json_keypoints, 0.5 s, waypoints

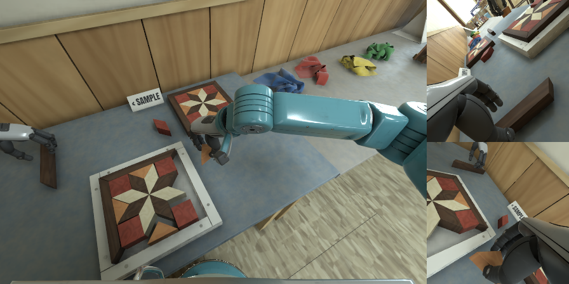R 431 19 105, 0 0 -100, 66 75 0, 25, tips 15 25 124, 21 64 125, 3 66 125. L 455 526 54, 0 0 -100, -49 87 0, 43, tips 15 -18 124, 21 -76 125, 4 -76 125. Base. Camera 142 0 517, 61 0 -80, 0 -100 0
{"right": {"points": [431.8, 19.4, 225.3, 416.6, 2.3, 105.4, 446.2, 35.9, 105.2], "thumb": [15.5, 25.2, 124.0], "index": [21.2, 63.6, 125.1], "middle": [3.4, 66.4, 125.0]}, "left": {"points": [454.8, 526.2, 173.7, 439.2, 553.4, 53.6, 470.0, 498.6, 53.7], "thumb": [15.1, -17.8, 124.2], "index": [21.3, -75.6, 124.9], "middle": [3.7, -75.9, 125.4]}, "base": [0.0, 0.0, 0.000]}

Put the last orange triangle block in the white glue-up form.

{"right": {"points": [397.7, 50.1, 225.2, 395.2, 35.0, 105.3, 398.6, 65.1, 105.2], "thumb": [16.4, 38.5, 120.7], "index": [20.5, 55.5, 122.6], "middle": [4.0, 61.4, 123.4]}, "left": {"points": [454.9, 526.2, 174.0, 439.0, 553.3, 53.9, 470.1, 498.3, 54.0], "thumb": [15.2, -17.6, 124.2], "middle": [3.7, -76.0, 125.3]}}
